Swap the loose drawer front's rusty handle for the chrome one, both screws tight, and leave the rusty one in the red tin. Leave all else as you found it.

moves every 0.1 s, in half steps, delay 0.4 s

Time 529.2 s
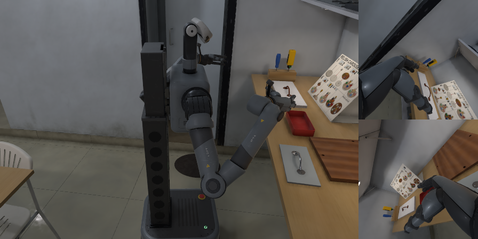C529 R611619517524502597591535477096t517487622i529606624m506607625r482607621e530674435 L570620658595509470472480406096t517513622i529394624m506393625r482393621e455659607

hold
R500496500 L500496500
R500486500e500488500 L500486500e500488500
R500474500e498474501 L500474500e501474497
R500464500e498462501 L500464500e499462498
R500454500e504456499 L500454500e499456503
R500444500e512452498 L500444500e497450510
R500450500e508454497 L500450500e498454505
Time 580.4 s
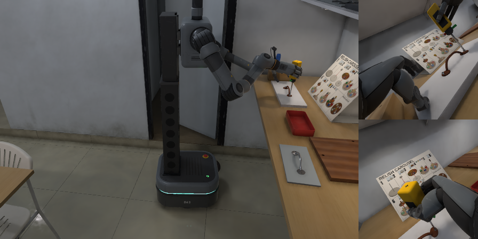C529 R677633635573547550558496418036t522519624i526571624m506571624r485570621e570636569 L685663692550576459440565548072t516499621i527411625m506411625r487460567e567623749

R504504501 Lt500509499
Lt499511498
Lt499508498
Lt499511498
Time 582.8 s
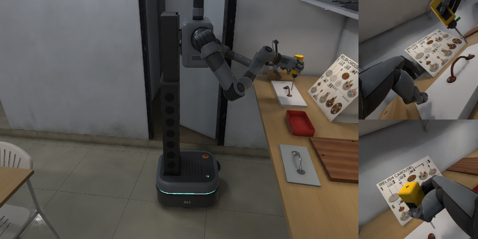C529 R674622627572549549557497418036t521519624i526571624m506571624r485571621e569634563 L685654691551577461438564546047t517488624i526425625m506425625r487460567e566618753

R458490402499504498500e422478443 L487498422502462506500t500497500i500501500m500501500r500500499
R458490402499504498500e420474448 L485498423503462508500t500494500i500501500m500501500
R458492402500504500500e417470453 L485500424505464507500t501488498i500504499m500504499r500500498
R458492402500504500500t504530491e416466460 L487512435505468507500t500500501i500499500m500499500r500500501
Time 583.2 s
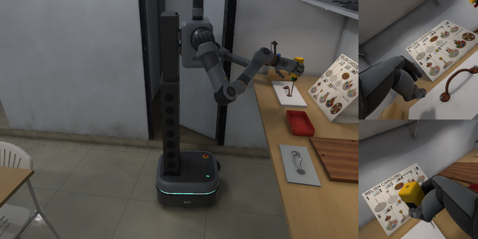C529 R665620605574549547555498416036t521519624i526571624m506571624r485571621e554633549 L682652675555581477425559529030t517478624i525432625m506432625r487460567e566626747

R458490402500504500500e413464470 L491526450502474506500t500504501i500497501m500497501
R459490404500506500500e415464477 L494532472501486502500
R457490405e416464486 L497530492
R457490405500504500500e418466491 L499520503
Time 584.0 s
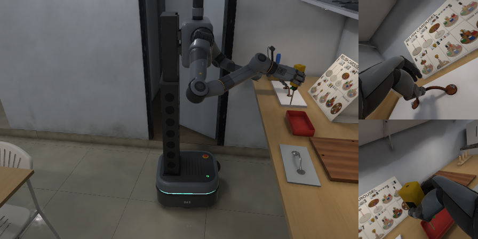C529 R646616559576549542550498413036t522519624i526571625m506571624r485570621e513617531 L678658653553585501415553498025t517474624i525432625m506432625r487460567e572638719

R459490404497506499500e448460504
R461490410500506500500e456458503
R466492419e467460501
R476494440e478470499
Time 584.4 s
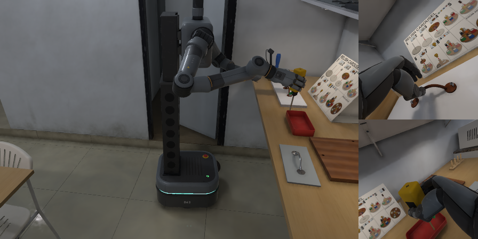C529 R638615540577549541548498412036t522519624i526571625m506571624r485570621e502611531 L678658653553585501415553498026t517475624i525432625m506432625r487460567e572638719

R485496465500502500500e487482500
R493496486e494496502
Re498500501
R499498503500502500500
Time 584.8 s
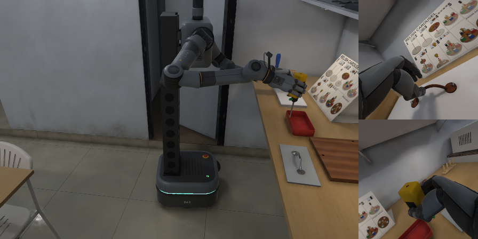C529 R629613518578549538545498411036t522519624i526571625m506571624r485570621e491600532 L678658653553585501415553498026t517475624i525432625m506432625r487460567e572638719

hold
R500498500
L500502500
L501512502
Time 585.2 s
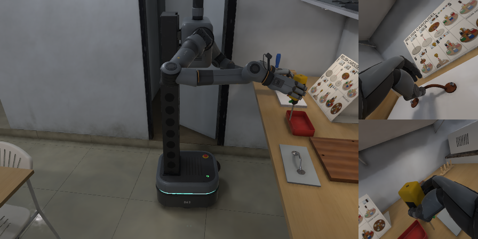C529 R628613515579549538544498410036t522519624i526571625m506571624r485570621e490600532 L678658653553585501415553498026t517475624i525432625m506432625r487460567e572638719

L501522502
L505530502
L509532501500498500500
L511530500
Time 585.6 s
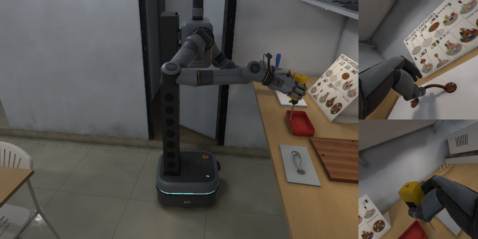C529 R628613515579549537544498410036t522519624i526571625m506571624r485570621e490600532 L678659653553585501415553498026t517475624i525432625m506432625r487460567e572638719

L511522502
Rt501530491m500491497r500496499 L507512502
hold
hold
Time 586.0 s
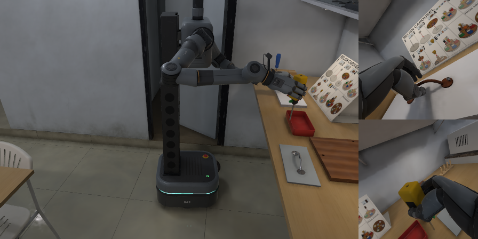C529 R628613515579549537544498410036t522519624i526571625m506571624r485570621e490600532 L679664653553585501415553498026t517475624i525432625m506432625r487460567e571639718

Lt500498500i500503500m500503500
Lt500496500i499506500m500505500
Lm500505500
Lt499497501i499506500m500505500
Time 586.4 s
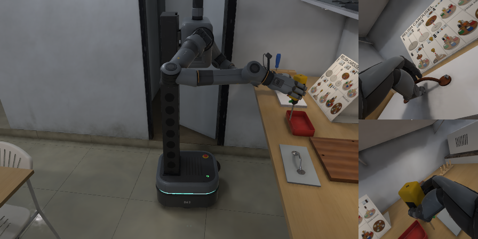C529 R627613515579549537544498410036t522519624i526571625m506571624r485570621e490600532 L681667653553585502415553498024t517473623i525432625m506432625r487460567e572639717

Lt499497501i499506500m500505500
Lt500497500i499506500m500505500
Lt500495500i499506500m500505500
Lt500494500i499506500m500505500
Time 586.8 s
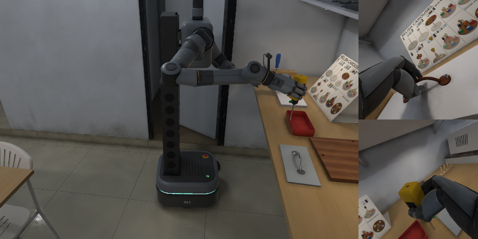C529 R628613515579549537544498410036t522519624i526571625m506571624r485570621e490600532 L681667653553585502415553498016t517469623i525437625m506436625r487460567e572639717

Lm500505500
Lt500495500i500503499m500505500
Lt500497499i500503499m500502499
Lt500495499i500503499m500502499r500500498
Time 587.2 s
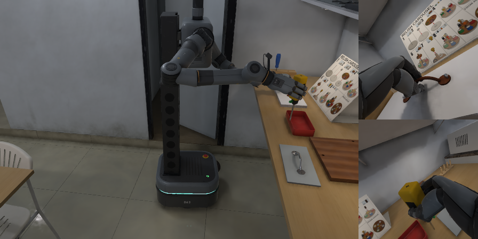C529 R628613515579549537544498410036t522519624i526571625m506571624r485570621e490600532 L681668653553585502415553498004t517465624i524445625m506443625r487460567e572639717

Lt501495498r500500497
Lr500500497
Lr500500497
L500496500r500499498
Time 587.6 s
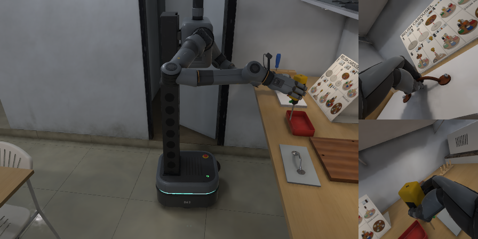C529 R628613515579549537544498410036t522519624i526571625m506571624r485570621e490600532 L681668653553585502415553498000t517460624i524448625m506448624r487460567e572639717

L500478500r500499498
L500458500i500505499
L501456502
L499464503
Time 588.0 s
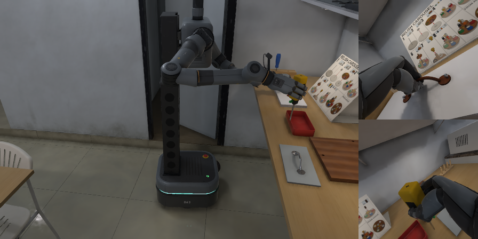C529 R628613515579549537544498410036t522519624i526571625m506571624r485570621e490600532 L681668653553585502415553498000t517459623i524448625m506448624r487460563e572639717

L498478501e506492506
L499490498
Li500503499
hold
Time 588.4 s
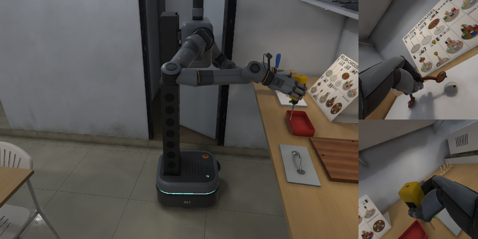C529 R628613515579549537544498410036t522519624i526571625m506571624r485570621e490600532 L681660653553585502415553497000t516461624i524449625m506448624r487459561e573638717

hold
L497500497504502501500
L496504495511502500500
L495508491516506498500
L490512489522512496500
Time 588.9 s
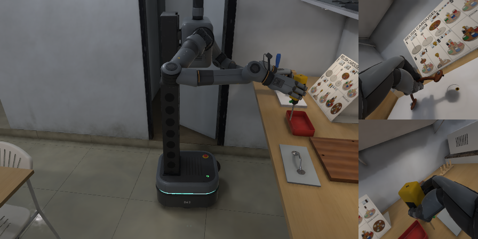C529 R628613515579549537544498410036t522519624i526571625m506571624r485570621e490600532 L681659653553585502415553497000t516461624i524449625m506448624r487459561e573637718

L483512493522522496500
L477510500518530496500
L472506506509534497500
L474504510506536498500
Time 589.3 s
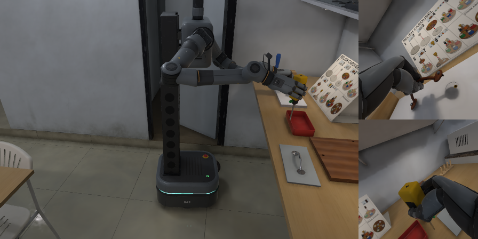C529 R628613515579549537544498410036t522519624i526571625m506571624r485570621e490600532 L681660652553584506415553503000t516461624i524449625m506448624r487459561e574637717

Rt503530492 L475502513502538499500e490476565
L476502515502538499500e491470565
L478500516502534499500e490472555
L480502516502530499500e490474544
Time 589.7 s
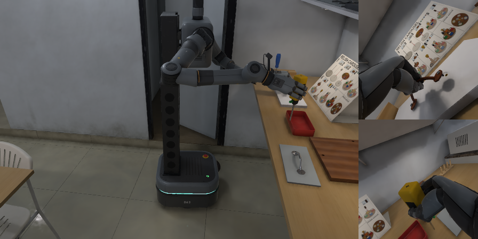C529 R628613515579549537544498410036t522519624i526571625m506571624r485570621e490600532 L676662651558582506420554527000t516461624i524449625m506448624r487459561e572635725

L487500511500522500500e494480530
L492500507500514500500e498488518
Le501494508
hold
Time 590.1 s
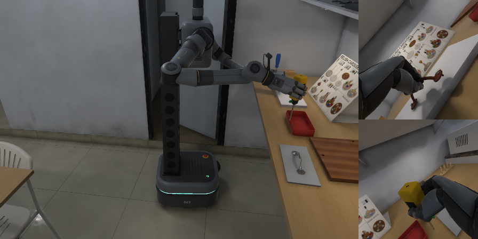C529 R628613515579549537544498410036t522519624i526571625m506571624r485569621e490600532 L671663654558581492432554549000t516461624i524449625m506448624r487459561e570630738

hold
hold
L498502501501500496500
L498504501502498493500
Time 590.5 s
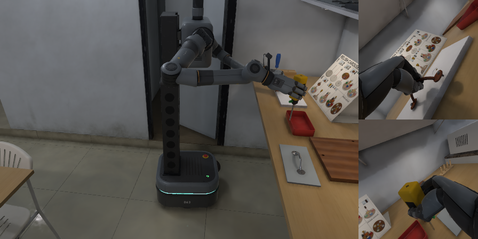C529 R628613515579549537544498410036t522519624i526571625m506571624r485569621e490600532 L669663655557581486438554557000t516461624i524449625m506448624r487459561e569627743

L497508499503498490500
L499508498504498488500
L497510497505498490500
L497510499505498492500
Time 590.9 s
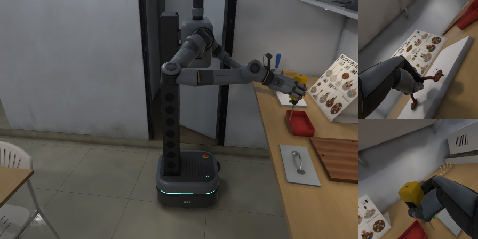C529 R628613515579549537544498410036t522519624i526571625m506571624r485569621e490600532 L669663655558580486439554557000t516461624i524449625m506448624r487459561e569628742

L497508499505498492500
L497506499506498494500t501496499i500502499
Lt500499500i500501500
L498502501t500501500i500499500m500499500
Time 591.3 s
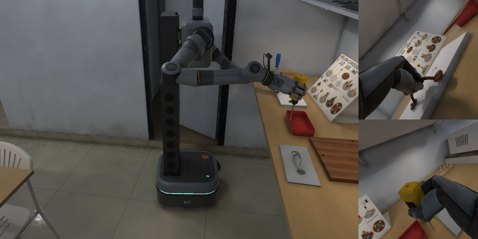C529 R628613515579549537544498410036t522519624i526571625m506571624r485569621e490600532 L669665654564576489442557558000t516461624i524449625m506448624r487459561e564633739

Lt500502500i500498500m500498500
Lt500502500i500497500m500497500
Lt500504500i501492501m500495500r500500501
Rt501530492r500496499 Lt500509500i501487501m500490500r500501503
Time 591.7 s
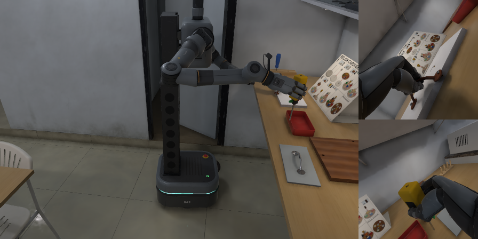C529 R628613515579549537544498410036t522519624i526571625m506571624r485569621e490600532 L669666654567574493444557559000t516461624i524449625m506448624r487459561e562635736

Lt501514500i501486500m500486501r500501504
Lt501510500i501488500r500501504
Li501494499
Lt500502500i500498499m500498500
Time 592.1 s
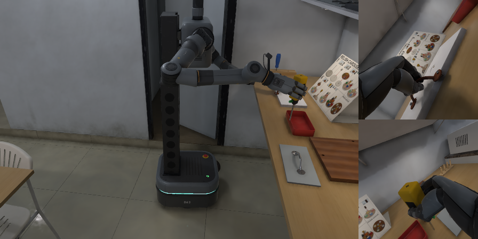C529 R628613515579549537544498410036t522519624i526571625m506571624r485569621e490600532 L669667654567574493444557559002t516464624i524445625m506445624r487459561e562636736

hold
Lt500502500
hold
hold
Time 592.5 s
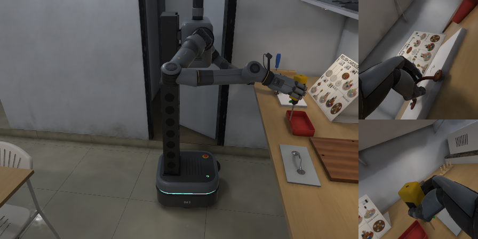C529 R628613515579549537544498410036t522519624i526571624m506571624r485569621e490600532 L669666654567574493444557559027t517474624i526431625m506432625r487460566e562636736

hold
R504498511 L492490503
R510498526500498500500 L484476504
R520498550500496500500e518516496 L484452502
R530500570500496500500e528526494 L488430502498500501500t500503500i500497500m500497500
R537502584498494501500e538532495 L496424506486496507500t500508500i501492500m500491500
R540500592500494500500e547534494 L502430510471490513500t500513500i501487500m500486500
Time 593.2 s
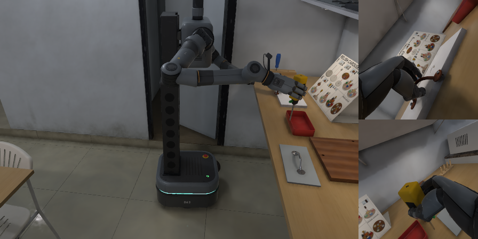C529 R628613516579549537544498410036t522519624i526571624m506571624r485569621e491601532 L668665655567574493443557559028t517476623i526431624m506431625r487460566e562634738

R539500596500494500500e552532492 L505442513459486517500t500517500i502483500m500483499
R538502595500494500500e561528491 L505458513454484521500
R540500594500492500500e565526491 L507466512452484521500m500493500
R540500594500492500500e572524493 L509468514452482521500i500498500
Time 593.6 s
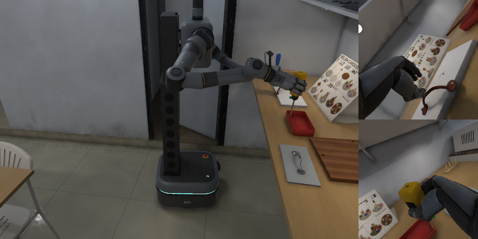C529 R634613529578549540547497412036t522519624i526571624m506571624r485569621e497606531 L666653655566575490442559556034t517479623i526428625m506428625r487460566e565629744

R540502594500494500500e577522496 L507468514452482521500
R540502594500494500500e581524501 L505466515452482521500
R540500594500492500500e584524508 L505468515452484521500
R540500594500492500500e586526516 L507468514454484521500
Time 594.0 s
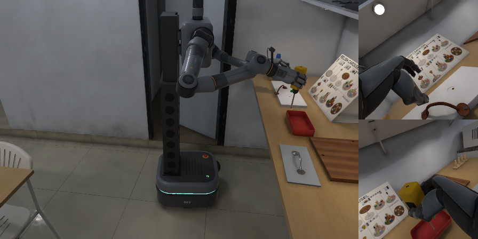C529 R643614550576549543551498414036t522519624i526571624m506571624r485569621e510613530 L667642657556578472428563528067t517495624i527411625m506412624r487460566e563630744

R541500596500494500500e587528524 L505468513454482521500
R540502594500494500500e588526532 L505470513452482521500
R540500594500494500500e584524538 L505470513452484521500
R540500594500492500500e582522545 L505470513452484521500
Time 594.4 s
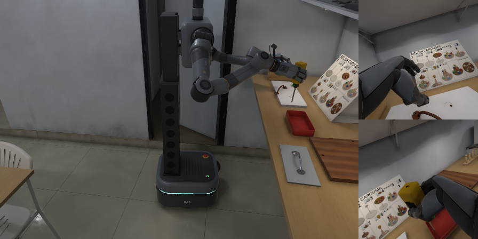C529 R654615574573549547555497417036t522519624i526571624m506571624r485569621e532620531 L668634660548571448415552493069t517496623i527411625m506411625r487460566e559634741

R540500594500492500500e580520550 L506470511454482521500
R540502594500494500500e575516554 L508474505456482520500e499520467
R540500594502494499500e572510557 L517488483462486518500
R542500593502494499500e569504560 L527502463471490513500
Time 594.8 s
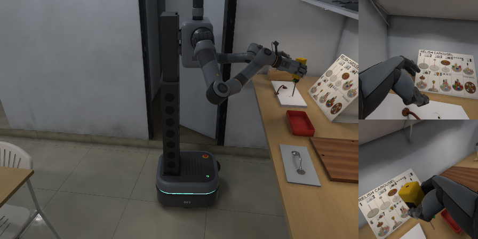C529 R663616595571549550559497419036t522519624i526571624m506571624r485569621e551626540 L669627662545557431411530467069t517496623i527411625m506411625r487460566e556638736

R542502593500494500500e565500562 L524510461484494508500
R541502591500494500500e559498564 L515508471
R536500587500494500500e551494560 L505504485
R530498576500494500500e542492553 L501500497
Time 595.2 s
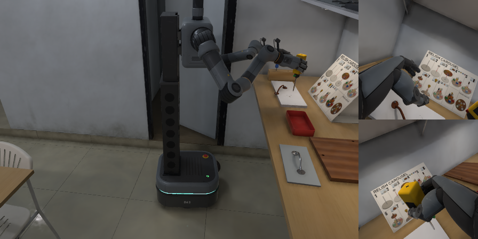C529 R671616613569549553562497422036t522519624i526571624m506571624r485569621e564628549 L672623661546542422413506452069t517496623i527411625m506411625r487460566e557641729

R522498554e529494539
R513500529502498499500
R506498511
R501498502
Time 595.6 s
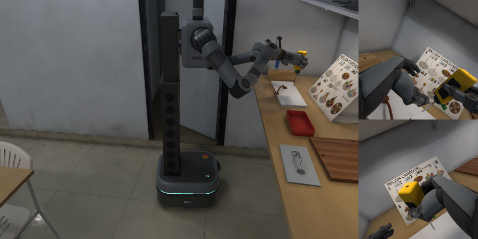C529 R680617634567549556566497425036t522519624i526571624m506571624r485569621e577628563 L676624654547538420414499449069t517496623i527411625m506411625r487460566e560643722

hold
hold
hold
hold
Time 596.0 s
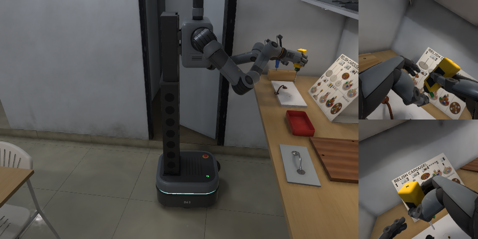C529 R684617642566549558567497426036t522519624i526571624m506571624r485569621e581627569 L676624655547538420414500449069t517496623i527411625m506411625r487460566e560643722

R497498497
hold
hold
hold
R498498501 L505504490
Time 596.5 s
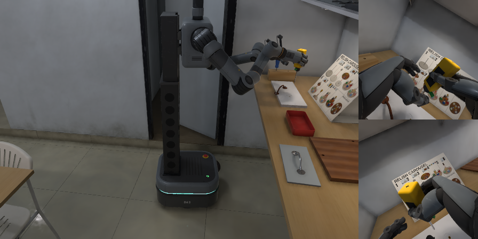C529 R684617642566548558567497426036t522519624i526571624m506571624r485569621e581627569 L676624655547538420414500449069t517496623i527411625m506411625r487460566e560643722

L509508478
L516514462
L523520451
L524518453
L523516464
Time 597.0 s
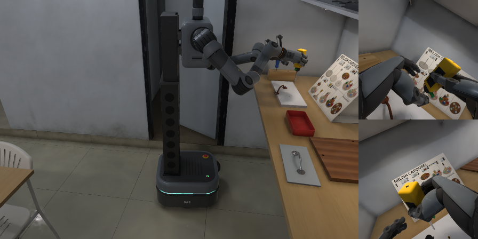C529 R683617642566548558567497426036t522519624i526571624m506571624r485569621e581627569 L676625654547538420414500449069t517496623i527411625m506411625r487460566e560643721

L521508486
L519502506
L518498515
L516500515
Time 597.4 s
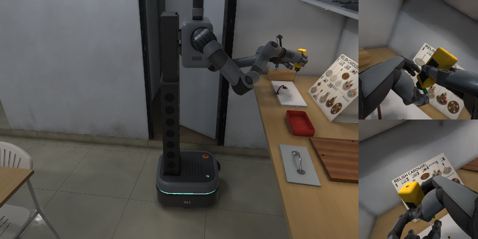C529 R683617642566548558567497426036t522519624i526571624m506571624r485569621e581627569 L681628645547538420414500450069t517496623i527411625m506411625r487460566e564644713

L510500509t501497500
hold
Lt501494501
hold
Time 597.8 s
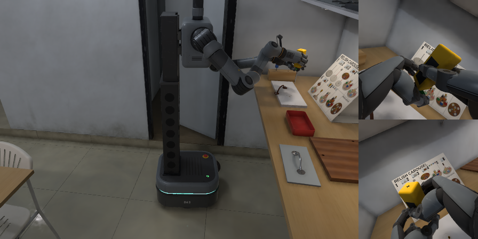C529 R683617642566548558567497426036t522519624i526571624m506571624r485569621e581627569 L686630645547538420414500450071t516498623i527411625m506411625r487460566e568642711

Lt502493501
R497500499499500503500
Lt502493501
Rt503530491i499483496
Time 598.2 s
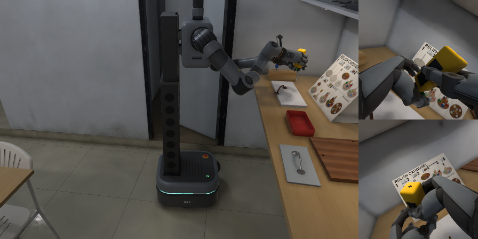C529 R684617642566548558567497426036t522519624i526571624m506571624r485569621e581627569 L687630645547538420414500450072t516499623i527411625m506411625r487460566e568642711

R497498499 L497498499t501498500
L490498495
L481496494
L471488513t500501500e483504523
